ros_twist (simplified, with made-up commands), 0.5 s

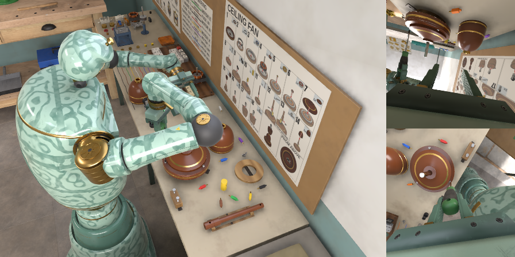R 307 -30 237, 0 -4 -100, -73 -68 2, 31. L 500 178 184, 10 -95 -30, 99 10 0, 55. Base. Camera 104 -901 1103, 25 67 -70, 93 -36 -1

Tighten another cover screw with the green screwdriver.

right_twist: {linear: {x: -0.003, y: 0.000, z: 0.002}, angular: {x: -0.01, y: 0.07, z: 1.96}}
right_gripper: {position: 0.021}
left_twist: {linear: {x: 0.000, y: 0.000, z: 0.000}, angular: {x: 0.00, y: 0.00, z: 0.00}}
left_gripper: {position: 0.055}
cmd_vel: {linear: {x: 0.000, y: 0.000}, angular: {z: 0.000}}
